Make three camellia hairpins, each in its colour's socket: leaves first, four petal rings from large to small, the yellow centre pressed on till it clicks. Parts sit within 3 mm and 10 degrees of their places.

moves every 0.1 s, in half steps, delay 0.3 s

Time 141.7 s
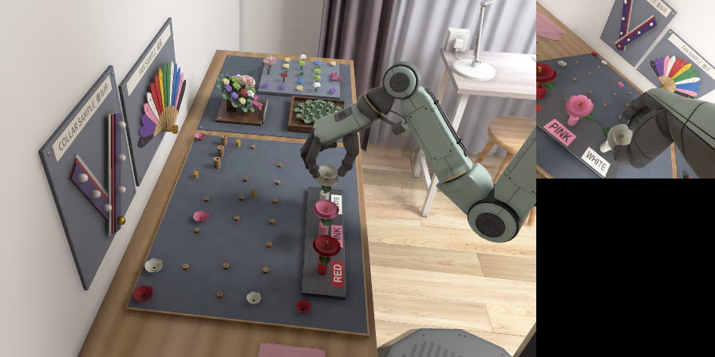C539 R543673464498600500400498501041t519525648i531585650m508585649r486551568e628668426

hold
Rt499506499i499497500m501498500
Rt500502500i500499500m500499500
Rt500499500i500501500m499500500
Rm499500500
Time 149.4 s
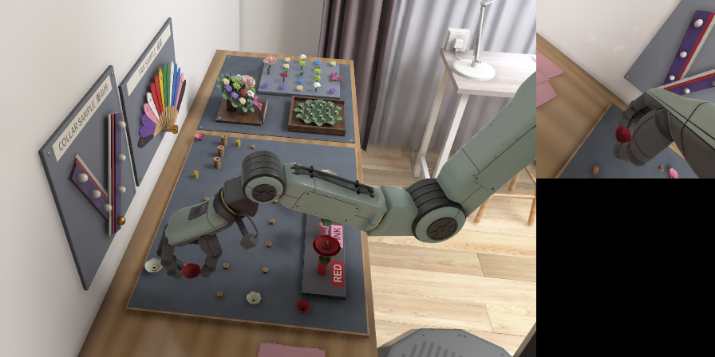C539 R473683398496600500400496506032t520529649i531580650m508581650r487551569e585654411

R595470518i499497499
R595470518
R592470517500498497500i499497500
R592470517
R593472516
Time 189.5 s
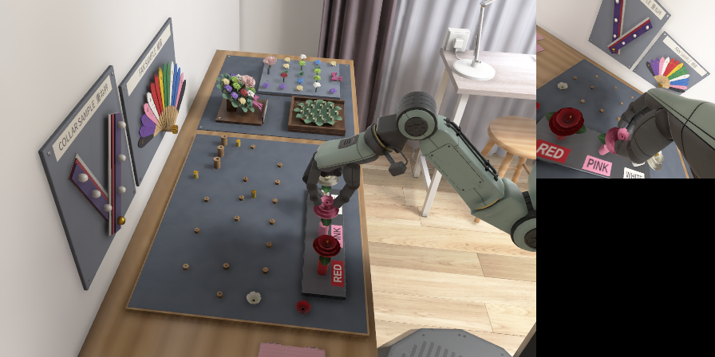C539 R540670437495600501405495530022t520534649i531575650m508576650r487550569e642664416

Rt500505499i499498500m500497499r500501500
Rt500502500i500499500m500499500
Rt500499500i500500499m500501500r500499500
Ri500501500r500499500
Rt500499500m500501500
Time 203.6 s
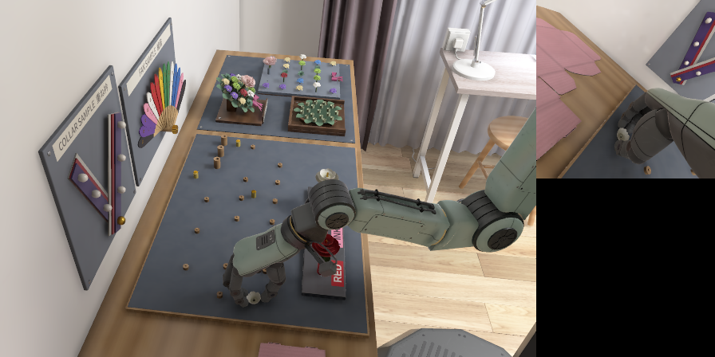C539 R502696392496600500400496496023t519534648i531576650m508576650r487549575e616662413

R501488502r500501498
R504466505
R510446520500502500500r500501498
R522432541500504500500
R535432561500506500500
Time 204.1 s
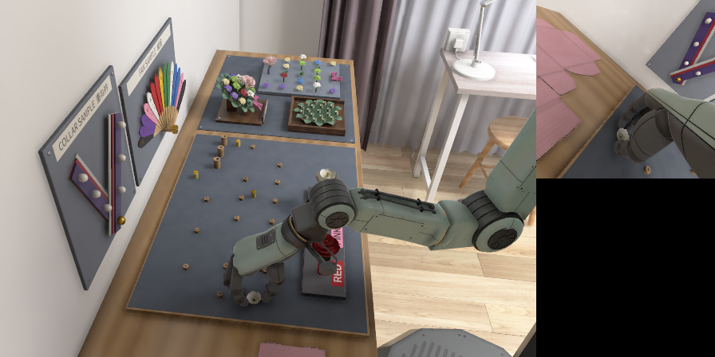C539 R502695392496600500400496496023t519534649i531576650m508576650r487550571e616662413

R543442575502506499500
R546456583500504497500
R549464586500504497500
R550468588502506499500
R549470589502506499500
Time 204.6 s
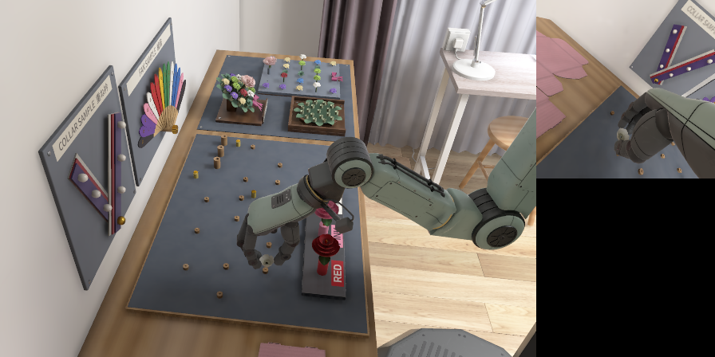C539 R509679404496600500400496500023t519534649i531576650m508576650r487551569e618662416

R551472589502506499500
R550472590502506499500
R550472590
R550472590500504497500
R550472590500506497500t499507498
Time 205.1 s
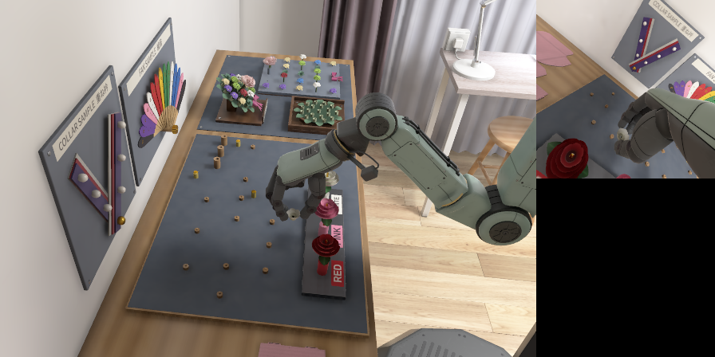C539 R523670428496600500400496505023t519534649i531576650m508576650r487551569e625663419

R549476589502506499500
R545482581502506499500
R538492569
R529502551502504499500
R516510531
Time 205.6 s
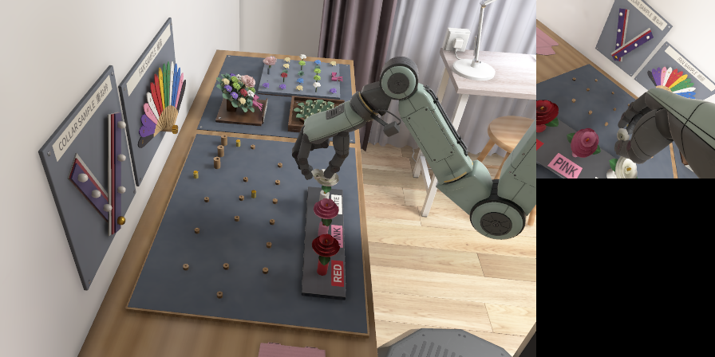C539 R537662453496600500401496509023t519534649i531576650m508576650r487551569e626663424

R505510514
R501506504
hold
hold
hold
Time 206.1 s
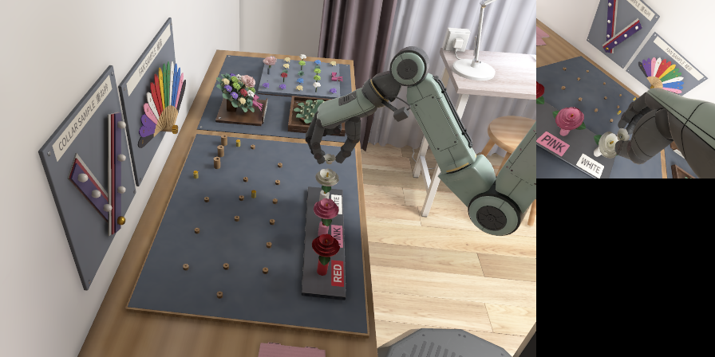C539 R543662465496600500401496512023t518534649i531576650m508576650r487551569e627663426

hold
R502506496
R504516492t502507499
R504524495
R502526499
R498522501
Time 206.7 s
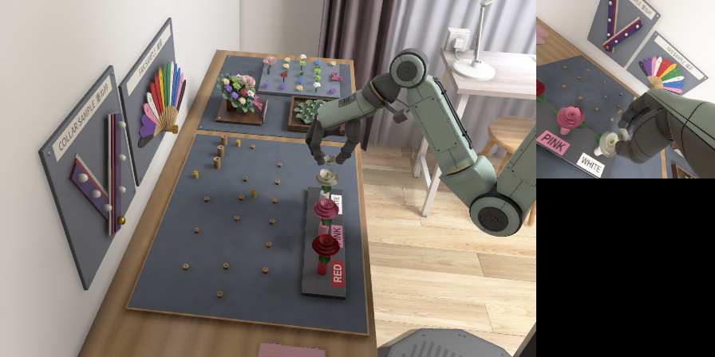C539 R544664465496600501401496512023t518534649i531576650m508576650r487551569e627663425

R497516502
R497512502
R497508502
R500508500
R502506499
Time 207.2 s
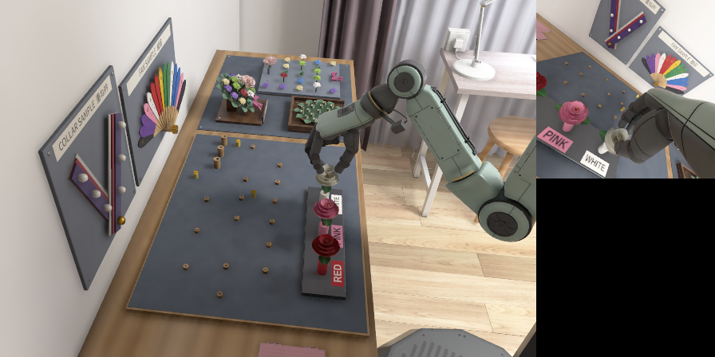C539 R544669464496600500401496512023t519534649i531576650m508576650r487551569e631664423

R502504499
hold
hold
Rt500506499i500497499m500498499
Rt500502500i500499500m500499500
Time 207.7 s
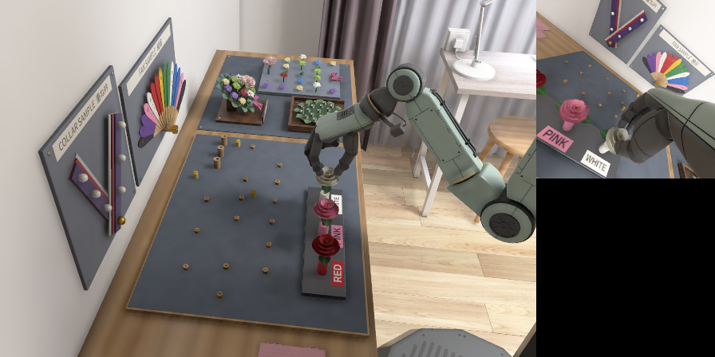C539 R543671464496600501401496512023t519534649i531576650m508576650r487551569e632664422

Rt500499500i500501500m500501500
R500500500
Rt500499500i500501500m500501500
Ri500501500m500501500
Rt500497500i500503500m500503500
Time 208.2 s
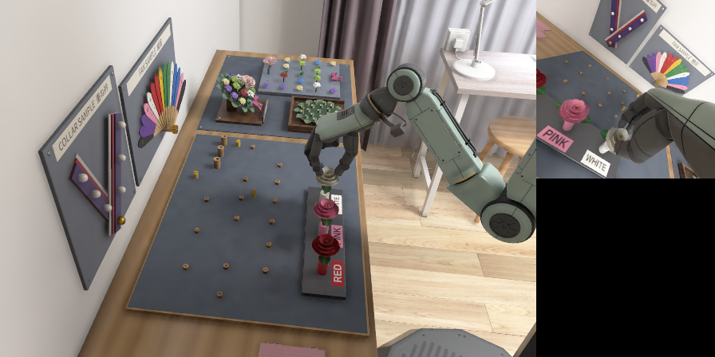C539 R543671464496600501401496512025t519532649i531577650m508577650r487551569e632664422

hold
Rt500499500i500503500m500503500r500499503
Rt500501500r500499506
R500498500r500499507
R500486500t500502500r500499506
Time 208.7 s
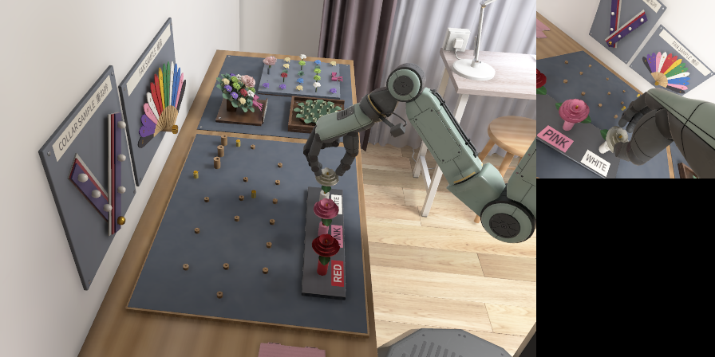C539 R543671464496600501401496512031t519529649i531580650m508580650r487551569e632664422

R500472500r500499504
R500462500m500500499r500499503
R500458500
R500462500
R500470500
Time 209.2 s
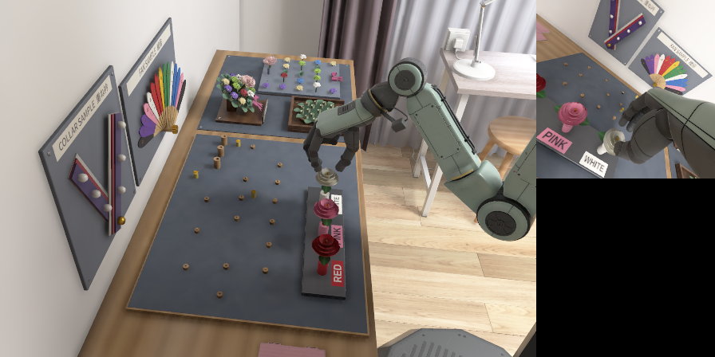C539 R543667464496600501401496512030t519532649i531581650m508581650r487548578e630664423

R500482500
hold
hold
hold
Rt500499500i500502500m500499500
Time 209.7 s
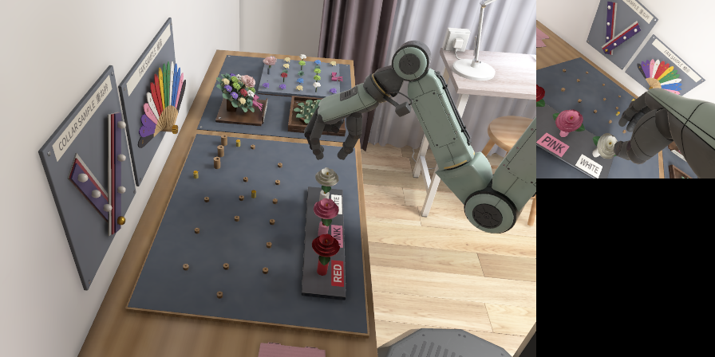C539 R543659464496600501401496512030t519532649i531581650m508581650r487548580e625663427

Rt500489501i498513502m499491495
Rt500474502i496529502m499475473
Rt500463499i492536499m500474455
Rt500467497i493529496m502485452
Ri493515496m501496474
Rm500498489
Rt501498499m500500494
